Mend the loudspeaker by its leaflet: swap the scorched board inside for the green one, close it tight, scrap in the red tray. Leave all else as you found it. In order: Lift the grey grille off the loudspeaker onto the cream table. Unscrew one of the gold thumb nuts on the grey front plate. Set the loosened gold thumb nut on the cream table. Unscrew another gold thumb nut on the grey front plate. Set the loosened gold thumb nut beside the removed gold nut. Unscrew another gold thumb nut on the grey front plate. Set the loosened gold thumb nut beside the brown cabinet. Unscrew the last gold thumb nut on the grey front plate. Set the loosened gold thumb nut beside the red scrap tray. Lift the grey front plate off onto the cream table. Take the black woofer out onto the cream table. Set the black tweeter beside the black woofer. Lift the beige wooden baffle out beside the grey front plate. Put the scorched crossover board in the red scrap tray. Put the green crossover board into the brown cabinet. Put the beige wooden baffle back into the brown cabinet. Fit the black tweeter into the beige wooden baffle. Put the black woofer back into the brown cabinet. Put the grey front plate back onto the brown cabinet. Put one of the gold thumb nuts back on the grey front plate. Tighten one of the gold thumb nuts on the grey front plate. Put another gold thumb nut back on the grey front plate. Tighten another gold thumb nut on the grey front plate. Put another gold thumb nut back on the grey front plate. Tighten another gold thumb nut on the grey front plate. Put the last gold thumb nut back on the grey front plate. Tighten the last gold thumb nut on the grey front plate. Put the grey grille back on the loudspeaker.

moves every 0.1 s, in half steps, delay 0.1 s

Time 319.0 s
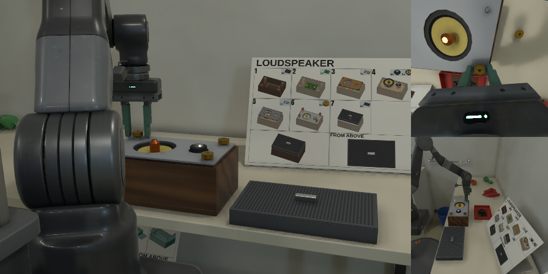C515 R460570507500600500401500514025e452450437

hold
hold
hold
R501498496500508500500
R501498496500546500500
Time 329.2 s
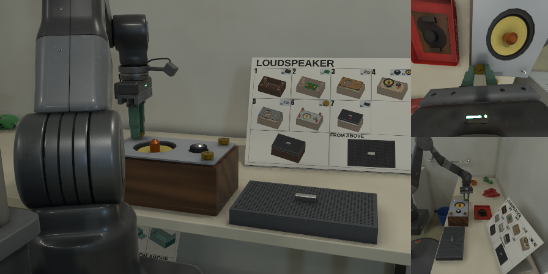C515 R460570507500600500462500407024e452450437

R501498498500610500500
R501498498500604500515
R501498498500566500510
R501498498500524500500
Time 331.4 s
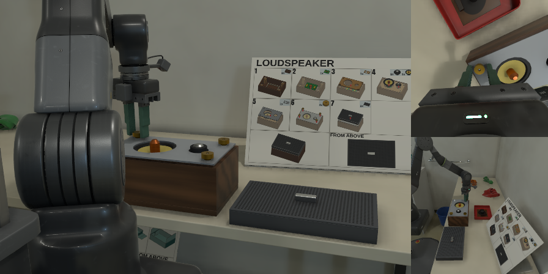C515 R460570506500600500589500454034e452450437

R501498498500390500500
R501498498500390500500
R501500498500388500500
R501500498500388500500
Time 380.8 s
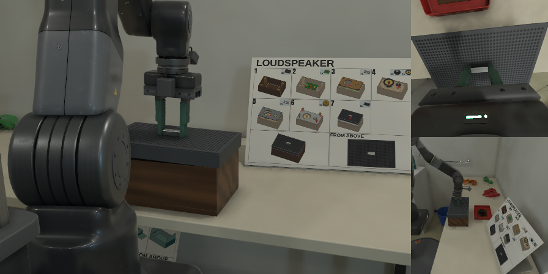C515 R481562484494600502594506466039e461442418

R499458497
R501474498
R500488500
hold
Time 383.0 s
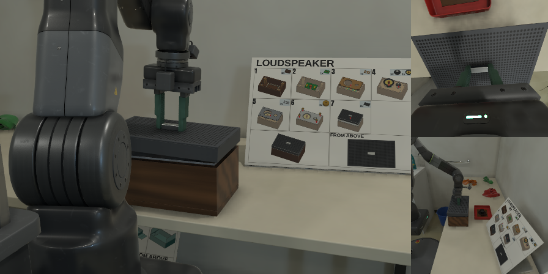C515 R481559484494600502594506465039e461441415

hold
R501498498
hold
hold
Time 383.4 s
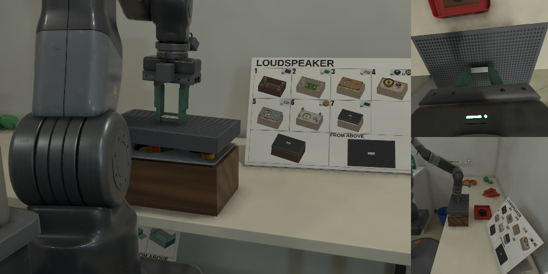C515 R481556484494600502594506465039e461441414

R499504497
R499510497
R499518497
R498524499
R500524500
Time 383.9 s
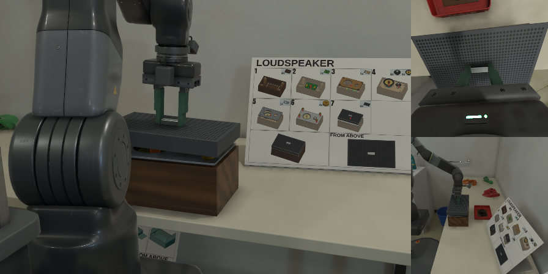C515 R480560484494600502594506465039e461441417

R501524498
R501524498
R499522497500500500500
R499516497
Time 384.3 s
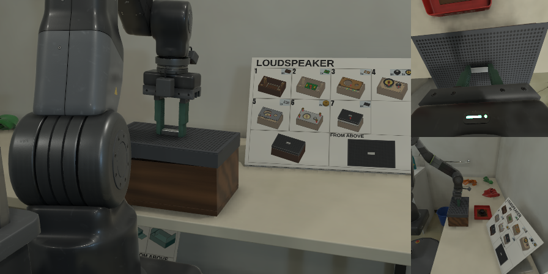C515 R481564484495600502594505466040e461442419

hold
hold
R499494497
R499474497
R499458497
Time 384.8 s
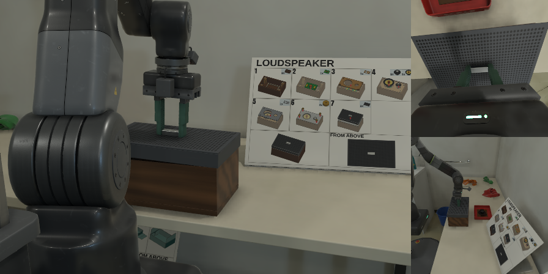C515 R481562484495600502594506466039e461442417

R499458497500500500500
R500474500
R500488500
hold
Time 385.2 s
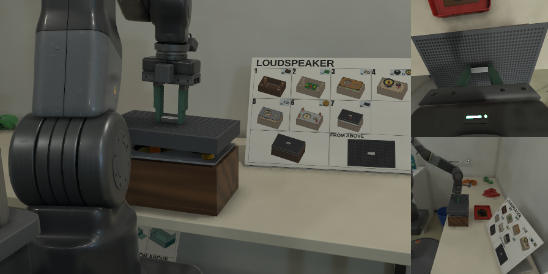C515 R480556484495600502594506466039e461441414

hold
R501516498
R500530500
R500532500
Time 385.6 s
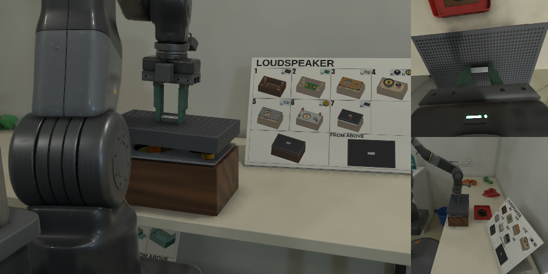C515 R480559484495600502594506466039e461441416

R501526498
R501526498
R501524498
R499516497
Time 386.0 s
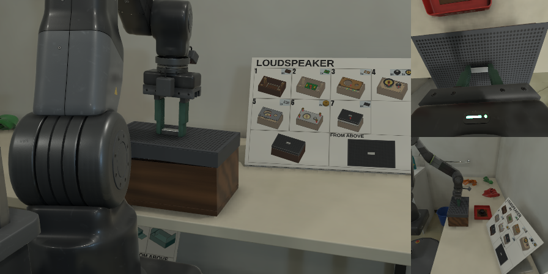C515 R481564484495600502594505466039e461442419

hold
hold
R499496497
R499474497
R498458499
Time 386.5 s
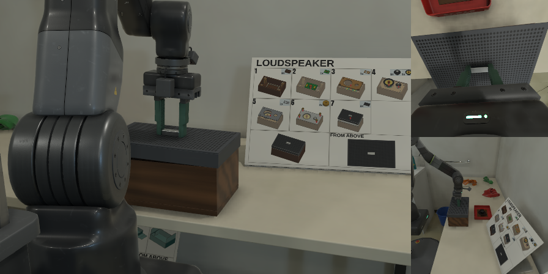C515 R481562484495600502594506466039e461442418

R499456497
R501474498
R500490500
R500498500
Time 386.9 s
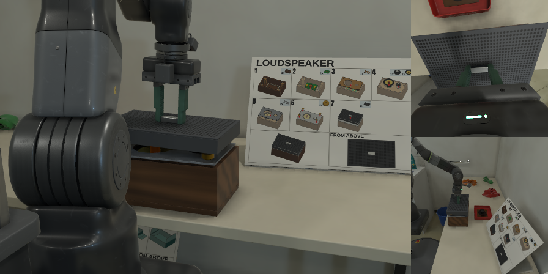C515 R481556484495600502594506466039e461441414

hold
hold
R500504500
R500512500
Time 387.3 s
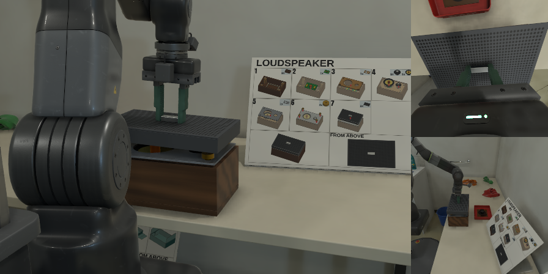C515 R481557484495600502594506466039e461441414

R500520500
R500522500
R501524498
R501524498
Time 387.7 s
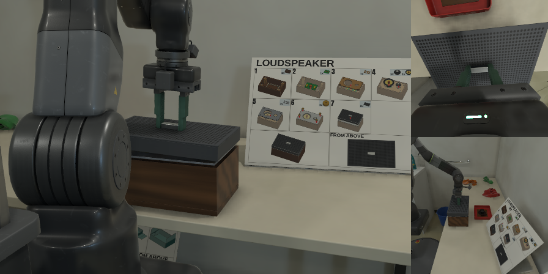C515 R481562485495600502594506466039e461442418

R501524498
R499520497
R498516499
hold
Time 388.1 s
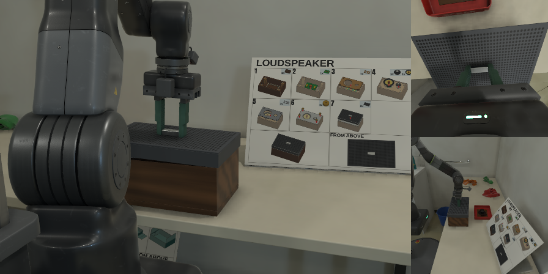C515 R481564485495600502594505466039e461442420

hold
R498496499
R498474499
R499458497
R501456496
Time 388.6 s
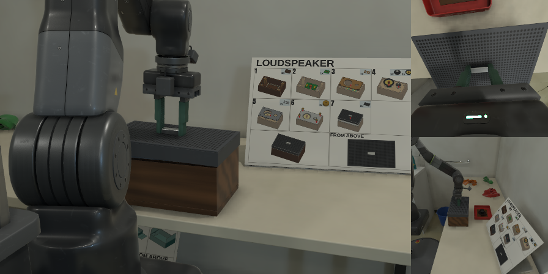C515 R481561485495600502594506466039e461441416

R501474498
R500490500
hold
hold
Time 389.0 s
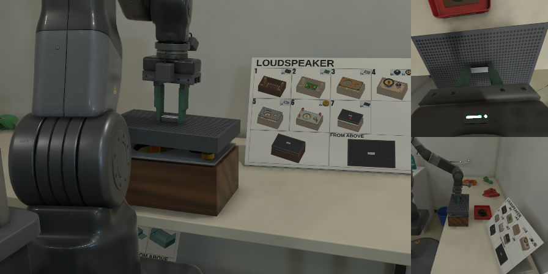C515 R481556485495600502594506466039e461441414

R496508499499500497500
R491518501498500493500
R493514502
hold
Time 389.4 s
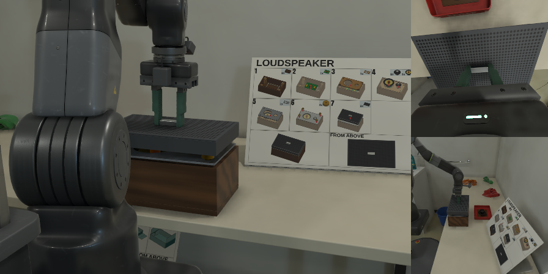C515 R479559485498600501594502466039e460441416

hold
hold
R501508498
R501520498
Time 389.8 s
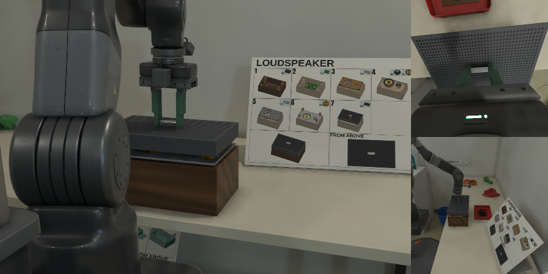C515 R480560485498600501594503466039e460441417

R501522498
R501520498
R499518497
R499516497
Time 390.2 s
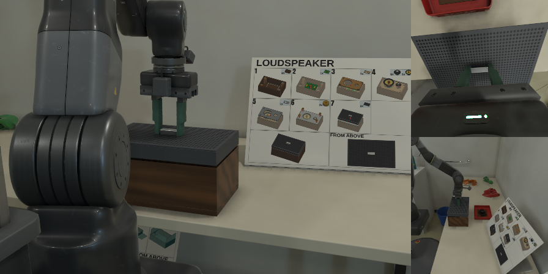C515 R480565485498600501594502466039e461443420

hold
R501508498
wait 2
R499502497
R499498497
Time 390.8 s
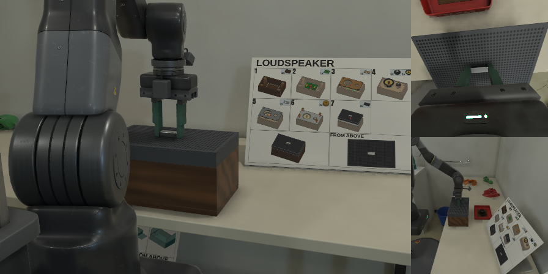C515 R480565485498600501594502466039e460443420

R499496497
hold
hold
R501498498
R501502498500498500517
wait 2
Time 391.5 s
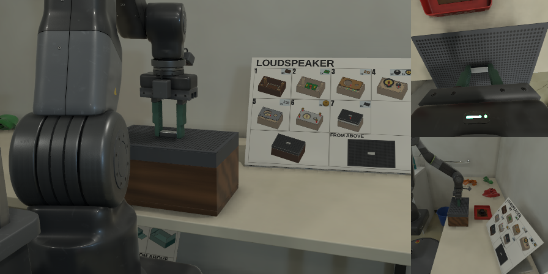C515 R480565485498600501594502466039e460443420

hold
hold
hold
hold
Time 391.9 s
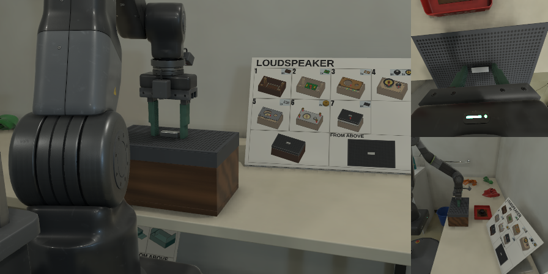C515 R480565485498600501594502466056e460443420

R501502498
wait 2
R501486498
R501466498
R501444498
R501432496499500497500
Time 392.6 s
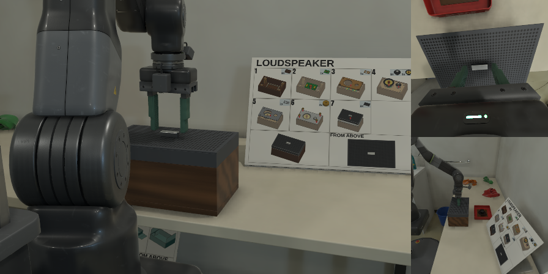C515 R480556485498600501594502467056e460441416

R501428498
R501434498
R501450498
R501466498499500497500
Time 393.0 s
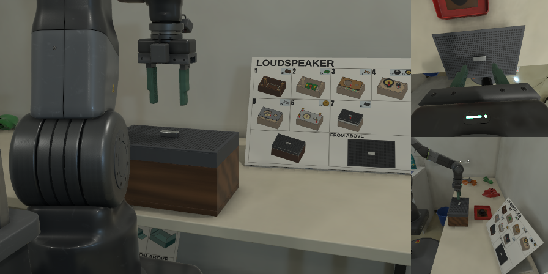C515 R480544485499600500594501467056e460439407

R500482500
hold
hold
hold
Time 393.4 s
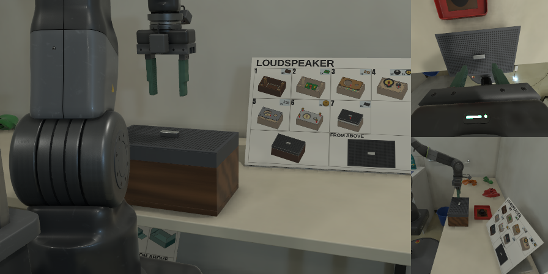C515 R480543485500600500594500467056e459439407

hold
hold
hold
hold
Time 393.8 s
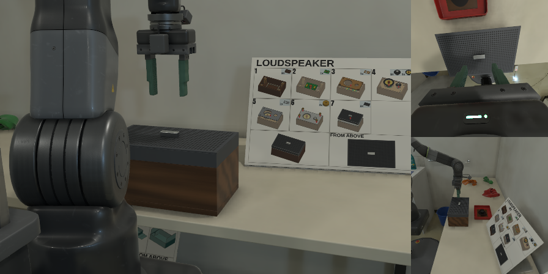C515 R480543485500600500594500467056e459439407

hold
hold
hold
hold
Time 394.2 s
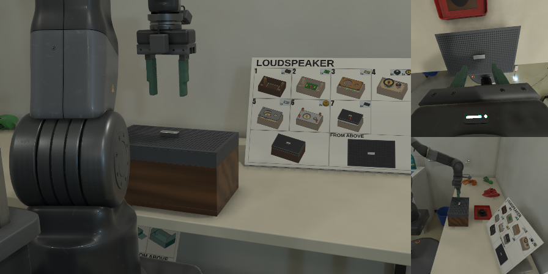C515 R480543485500600500594500467056e459439407

done
